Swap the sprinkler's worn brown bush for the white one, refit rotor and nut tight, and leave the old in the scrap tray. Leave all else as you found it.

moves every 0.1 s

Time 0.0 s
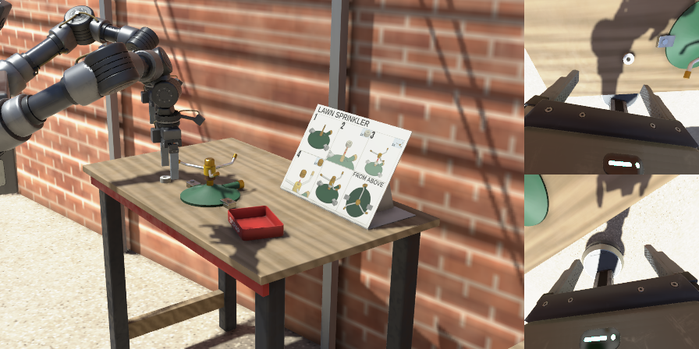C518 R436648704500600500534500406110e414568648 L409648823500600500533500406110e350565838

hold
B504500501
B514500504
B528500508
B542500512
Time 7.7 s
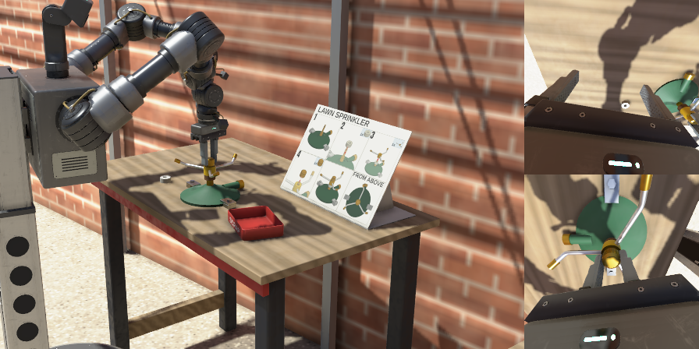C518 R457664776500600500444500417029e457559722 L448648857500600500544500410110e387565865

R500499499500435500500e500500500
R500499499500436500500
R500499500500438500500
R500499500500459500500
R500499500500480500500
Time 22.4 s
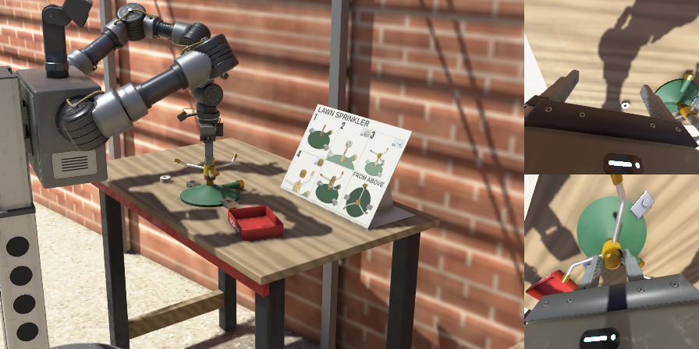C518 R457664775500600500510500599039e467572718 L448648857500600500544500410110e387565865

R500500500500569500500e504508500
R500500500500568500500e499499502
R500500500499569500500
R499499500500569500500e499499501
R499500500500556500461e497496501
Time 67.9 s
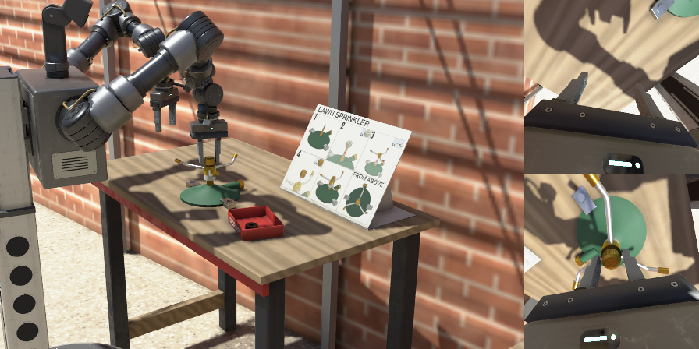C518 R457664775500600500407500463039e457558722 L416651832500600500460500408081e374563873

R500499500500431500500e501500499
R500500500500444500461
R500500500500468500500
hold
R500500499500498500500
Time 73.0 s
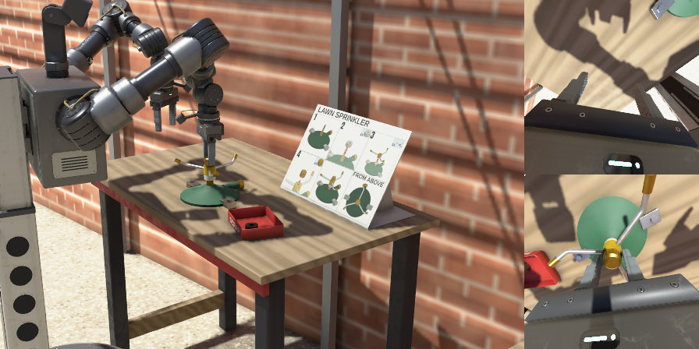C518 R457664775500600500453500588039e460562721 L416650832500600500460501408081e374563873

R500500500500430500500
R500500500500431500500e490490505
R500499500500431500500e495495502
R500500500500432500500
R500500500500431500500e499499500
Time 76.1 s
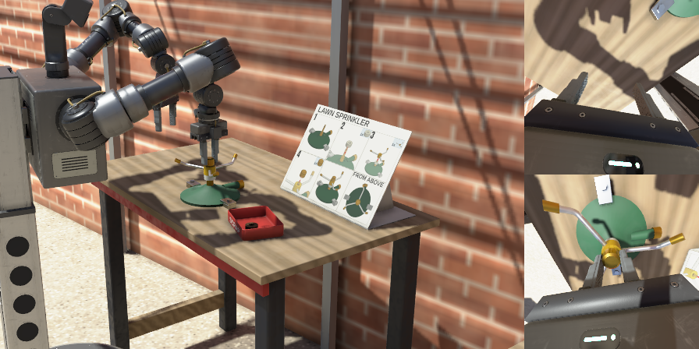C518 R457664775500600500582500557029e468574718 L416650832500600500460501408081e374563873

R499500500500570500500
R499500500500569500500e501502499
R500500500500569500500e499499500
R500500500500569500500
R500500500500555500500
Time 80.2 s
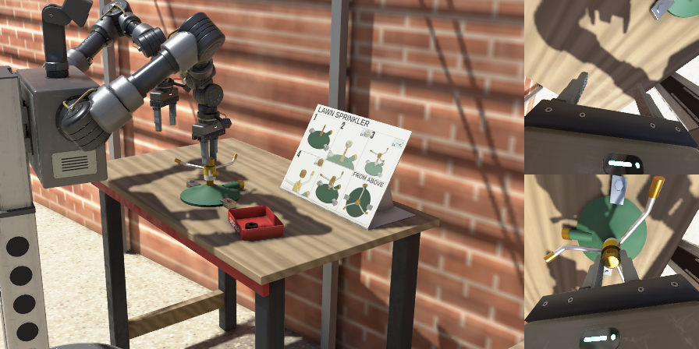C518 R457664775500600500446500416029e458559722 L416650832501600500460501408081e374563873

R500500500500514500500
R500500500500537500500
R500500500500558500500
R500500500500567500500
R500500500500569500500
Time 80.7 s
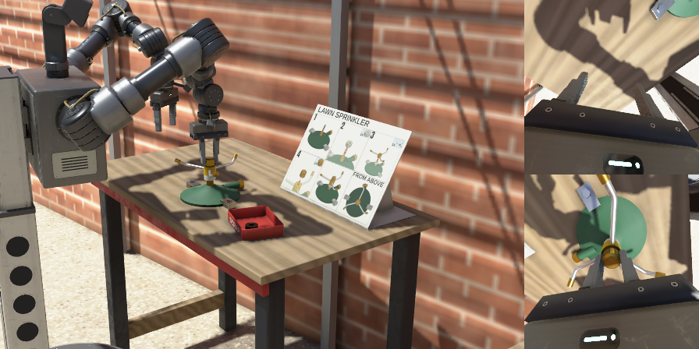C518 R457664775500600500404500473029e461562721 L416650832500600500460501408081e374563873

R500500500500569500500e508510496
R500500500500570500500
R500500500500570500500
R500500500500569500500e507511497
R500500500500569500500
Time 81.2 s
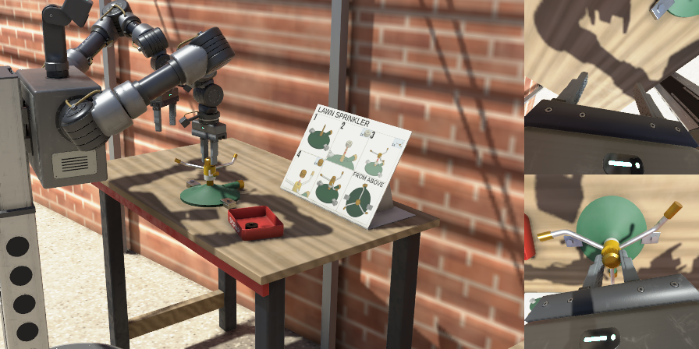C518 R457664775500600500434500575029e465568719 L416651832500600500460501408081e374563873

R500500500500569500500
R500500500500570500500e507510498
R500500500500570500500
R500500500500570500500
R500500500500569500500
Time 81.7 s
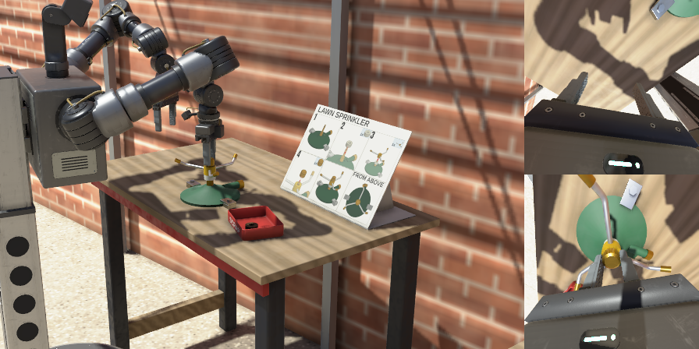C518 R457664775500600500540500592029e468573718 L416650832501600500460501408081e374563873

R500500500500568500500e501502499
R500500500500569500500e498497501
R500500500500569500500
R500500500500569500500e500501500
R500500500500569500500e499499501
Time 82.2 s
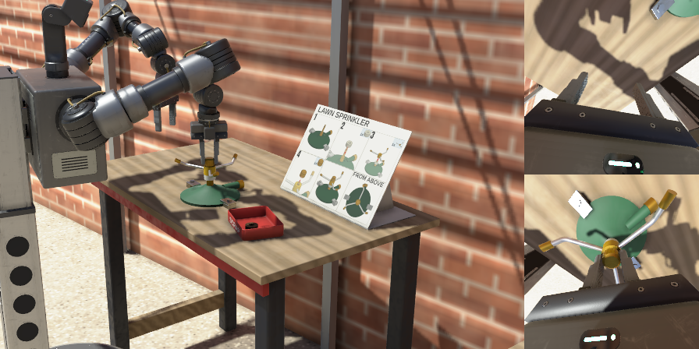C518 R457664775500600500600500503029e469575718 L416650832500600500460501408081e374563873

R500500500500569500500
R500500500500569500500e503506500
R500500500500556500500
R500500500500532500500
hold
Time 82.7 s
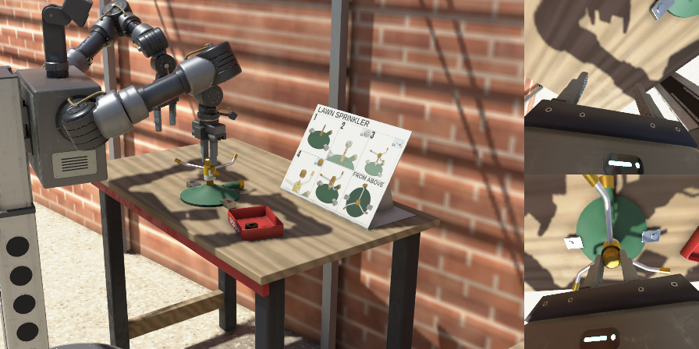C518 R457664775500600500570500428029e469576718 L416650832500600500460501408081e374563873

hold
hold
R500500500500500500510
hold
hold
hold
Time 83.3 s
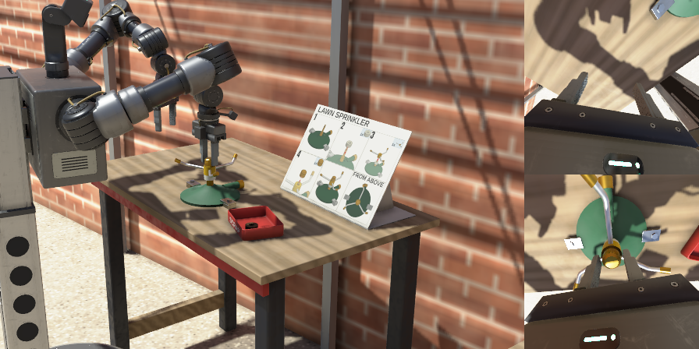C518 R457664775500600500569500428039e469576718 L416650832500600500460501408081e374563873

R500500500500487500500
R500500500500463500500
R500500500500442500500e495490501
R499500499500433500500
R499500500500431500500
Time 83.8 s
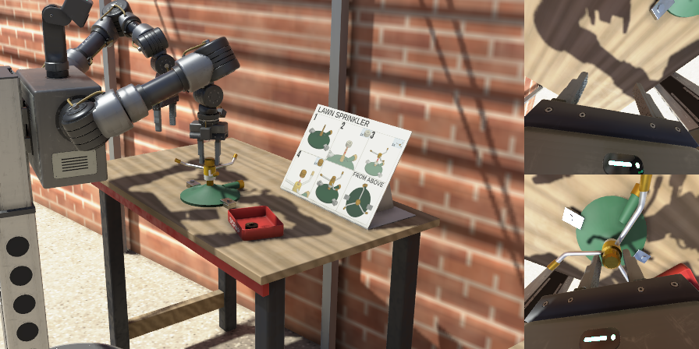C518 R457664775500600500600500492039e468574718 L416650832500600500460500408081e374563873

R499499500500432500500e494488501
R500500500500432500500
R500499500500432500500
R500500500500432500500e493489502
R500500499500432500500
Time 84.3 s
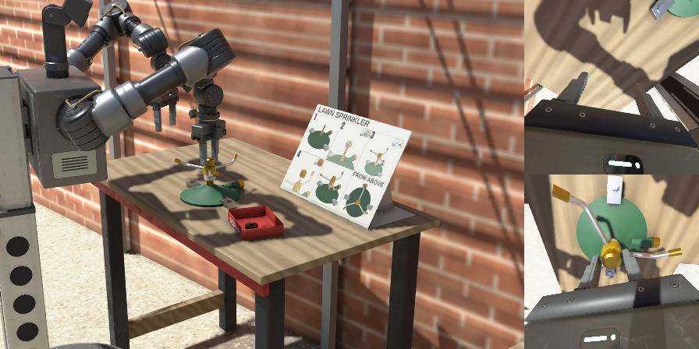C518 R457664775500600500552500586039e465569719 L416651832500600500460501408081e374563873

R500500500500432500500
R500500500500431500500e492488503
R500499500500431500500
R500499499500431500500
R500500500501431500500e491489503
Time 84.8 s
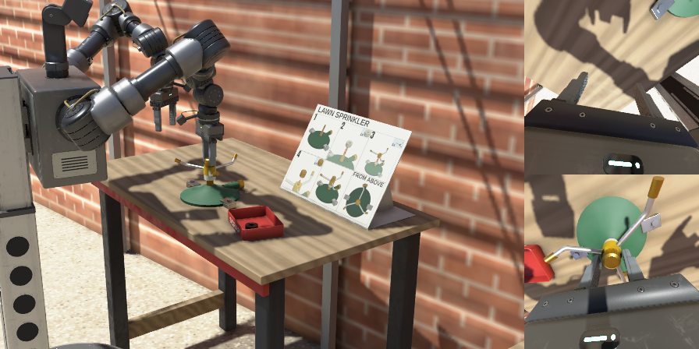C518 R457664775500600499446500584039e462563721 L416650832501600500460501408081e374563873

R500500500501432500500
R500500500500431500500
R500499500500431500500
R500500500500432500500
R500500500500432500500e497496501
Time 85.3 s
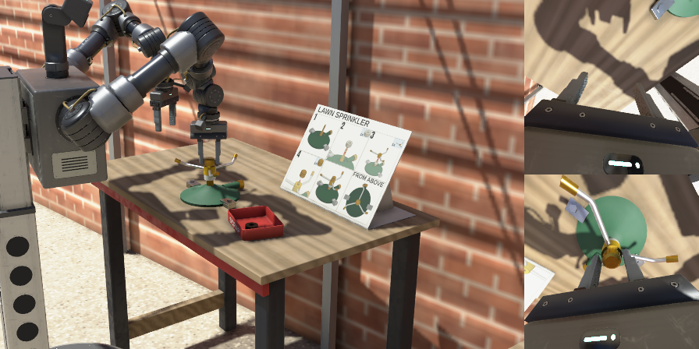C518 R457664775500600500401500489039e458559722 L416650832500600500460501408081e374563873

R500500500500431500500
R500500500500431500500e502501498
R500500500500432500500
R500500500500431500500e503503498
R500499499500445500461
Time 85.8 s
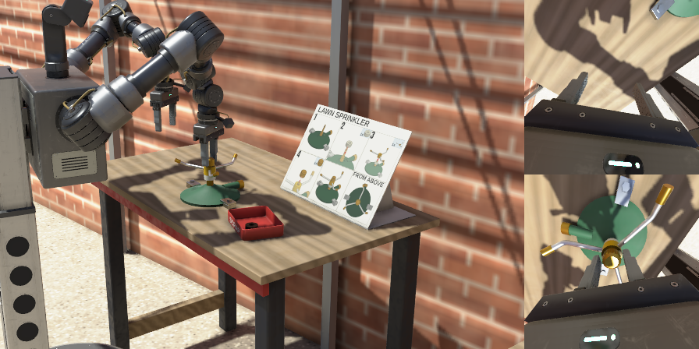C518 R457664775500600500466500406039e457558723 L416650832500600500460501408081e374563873

R500500499500468500500
hold
R500500500
hold
hold
R500500500500514500500
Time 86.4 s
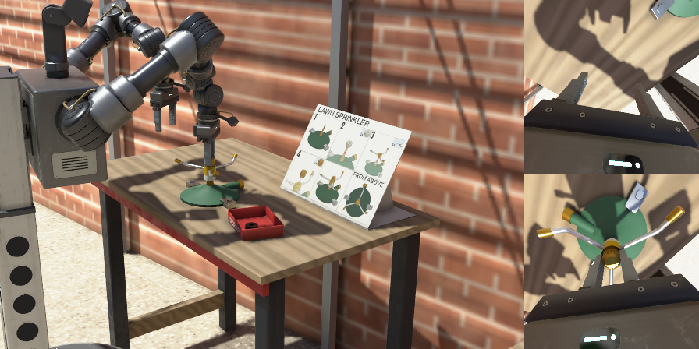C518 R457664775500600500483500401029e457559722 L416650832500600500460501408081e374563873

R500500500500537500500
R500500500500558501500
R500500500500567500500
R500500500500568500500
R500500500500569500500
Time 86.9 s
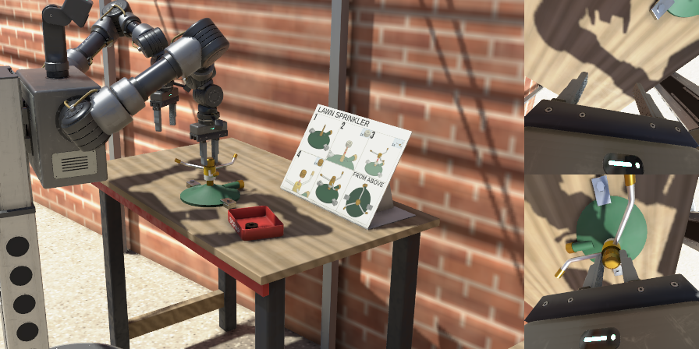C518 R457664775500600500415500447029e461563721 L416650832500600500460501408081e374563873

R500500500500568500500e508510497
R500500500500569500500
R500500500500569500500
R500500500500568500500e507510497
R500500500500569500500
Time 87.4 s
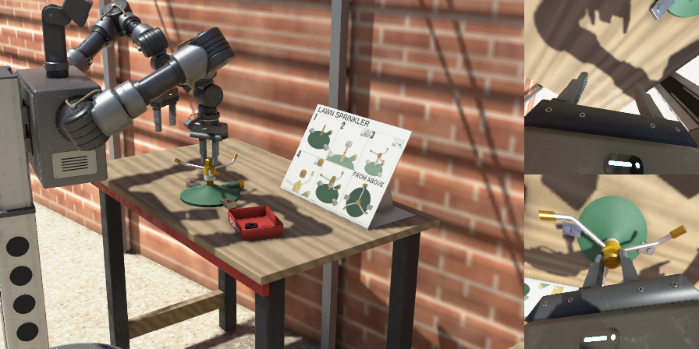C518 R457664775500600500415500553029e465568719 L416650832501600500460501408081e374563873

R500500500500569500500
R500500500500569500500
R500500500500569500500e505509498
R500500500500569500500
R500500500500569500500
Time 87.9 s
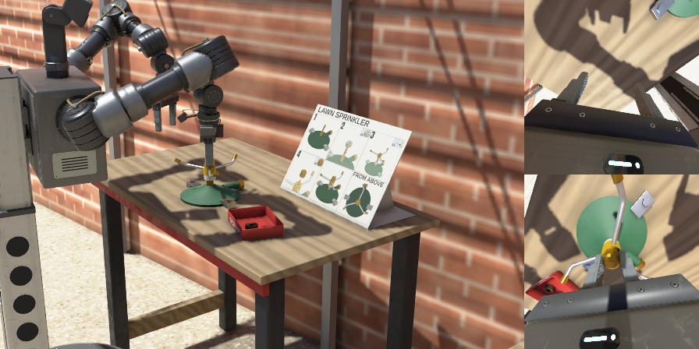C518 R457664775500600500511500599029e468573719 L416651832500600500460501408081e374563873

R500500500500568500500e501502500
R500500500500569500500e499498500
R500500500500569500500
R500500500500570500500e499499501
R500500500500556500500
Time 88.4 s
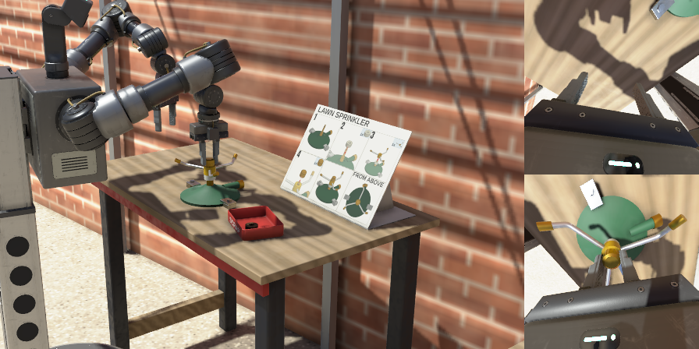C518 R457665775500600500594500534029e469575718 L416650832500600500460501408081e374563873

R500500500500531500500
R500500500500511500500
hold
hold
R500500500500517500500e500499500
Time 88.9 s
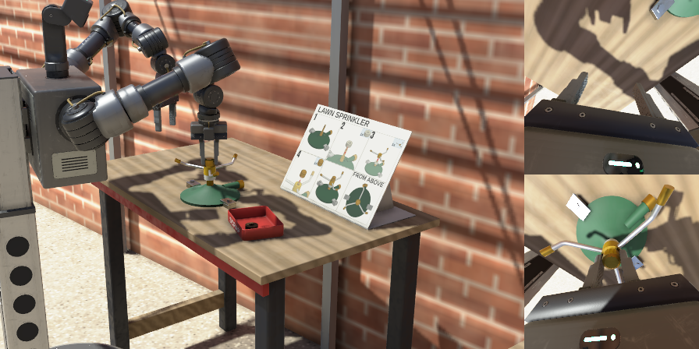C518 R457665775500600500600500508029e469575718 L416650832500600500460501408081e374563873

R500500500500533500500
R500500500500544500500
R500500499500546500500
R500500499500546500500e499498500
R500500500500543500500e497494501
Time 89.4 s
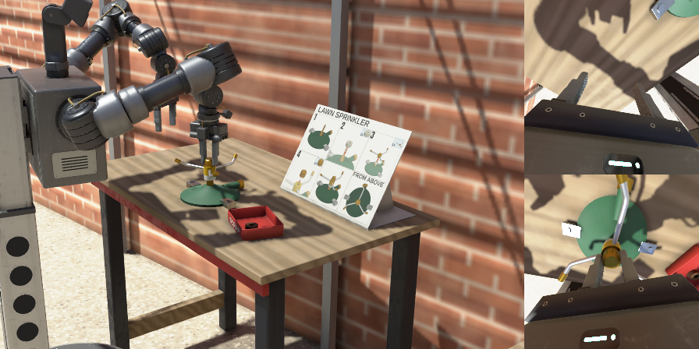C518 R457665775500600500586500448029e469576718 L416650832500600500460501408081e374563873

R500500500500529500500
R500500500500515500500
hold
hold
hold
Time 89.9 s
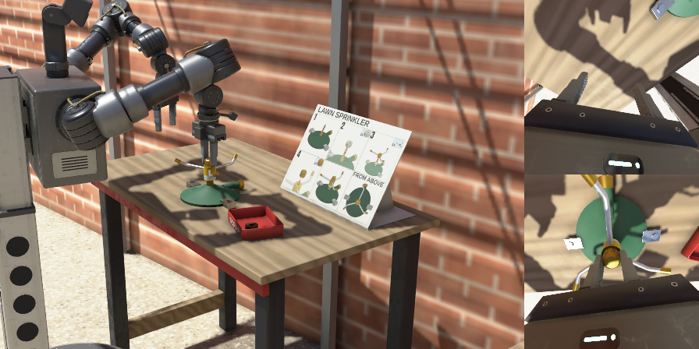C518 R457665775500600500569500428029e469575718 L416650832500600500460501408081e374563873

R500500500500500500515
hold
hold
hold
R500494500
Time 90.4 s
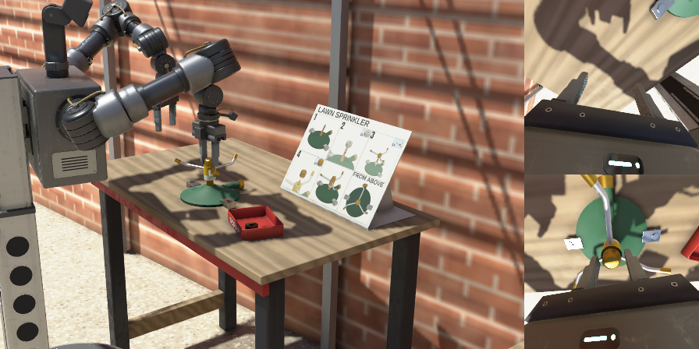C518 R457665775500600500569500428044e469575718 L416650832500600500460501408081e374563873

R500483500
R504472494500500500505
R512467483
R522471468500500500509e500479463
R532481456e499477453
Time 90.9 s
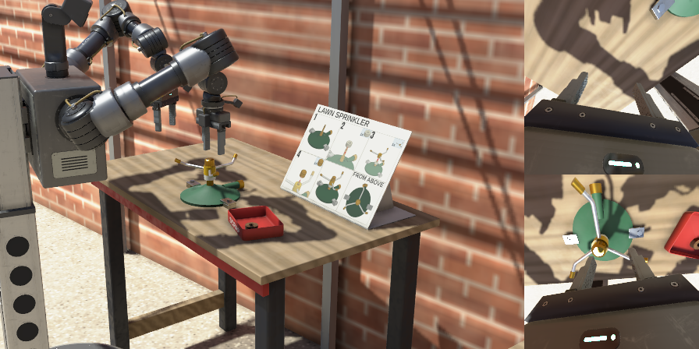C518 R463652768500600500569500428058e468568710 L416651832501600500460500408081e374563873

R537490448500500500509e501484449
R539494445e503492448
R539496446500500500509e504499449
R538496447
R533497453499500500504
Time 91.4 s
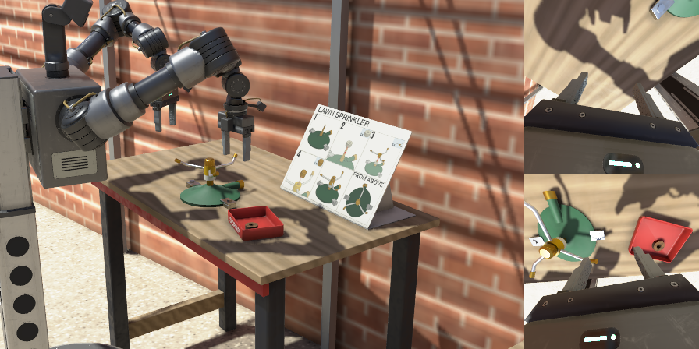C518 R481650743500600501570501428080e469564686 L416650832501600500460500408081e374563873

R525497464
R516498478
R507499490
hold
R500500500
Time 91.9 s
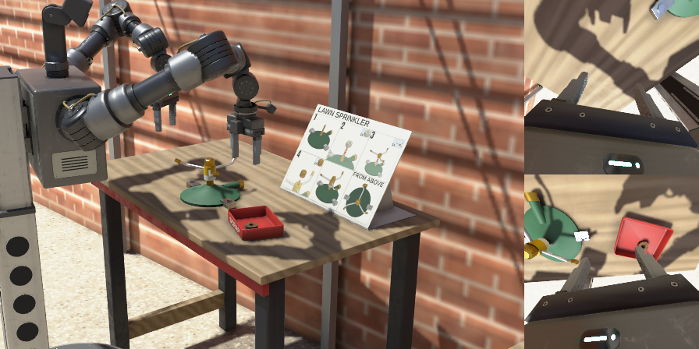C518 R487649735500600500570500428080e469565677 L416650832500600500460500408081e374563873

hold
hold
hold
hold
hold
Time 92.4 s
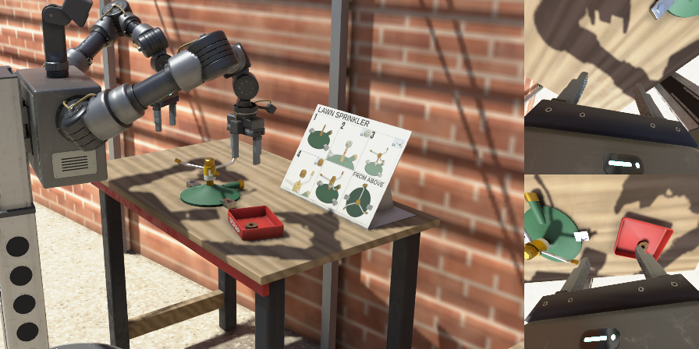C518 R487649735500600500570500428080e469565678 L416650832500600500460501408081e374563873

hold
hold
